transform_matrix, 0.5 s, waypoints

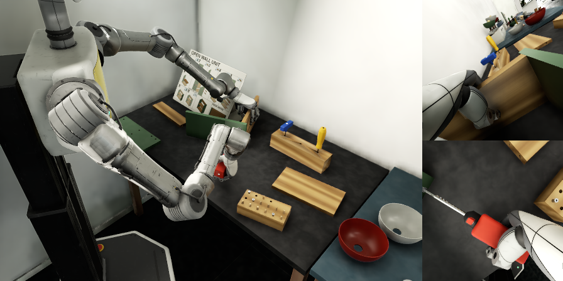R 491 49 801, -60 56 -57, 45 -36 -82, 0, tips 17 39 130, 24 59 133, 5 43 125, -12 54 127. L 744 310 826, 17 -11 -98, -80 56 -21, 9, tips 16 -32 133, 26 -57 136, 5 -58 135, -12 -59 132. Base. Camera 204 -923 1736, 21 76 -61, 96 -27 0
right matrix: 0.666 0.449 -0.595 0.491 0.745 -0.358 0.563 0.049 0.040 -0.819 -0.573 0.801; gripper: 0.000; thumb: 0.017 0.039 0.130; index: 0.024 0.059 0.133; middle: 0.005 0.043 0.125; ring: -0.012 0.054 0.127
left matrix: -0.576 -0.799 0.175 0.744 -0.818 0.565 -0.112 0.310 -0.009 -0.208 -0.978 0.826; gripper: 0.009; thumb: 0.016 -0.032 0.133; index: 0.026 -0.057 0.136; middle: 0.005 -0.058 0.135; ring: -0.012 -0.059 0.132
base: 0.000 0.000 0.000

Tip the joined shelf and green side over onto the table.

right matrix: 0.673 0.438 -0.596 0.492 0.739 -0.364 0.567 0.052 0.032 -0.822 -0.569 0.804; thumb: 0.009 0.058 0.123; index: 0.023 0.050 0.129; middle: 0.005 0.039 0.122; ring: -0.011 0.053 0.127
left matrix: -0.573 -0.802 0.171 0.741 -0.820 0.562 -0.112 0.310 -0.006 -0.204 -0.979 0.812; gripper: 0.000; thumb: 0.020 -0.068 0.118; index: 0.020 -0.034 0.125; middle: 0.005 -0.047 0.129; ring: -0.012 -0.051 0.129
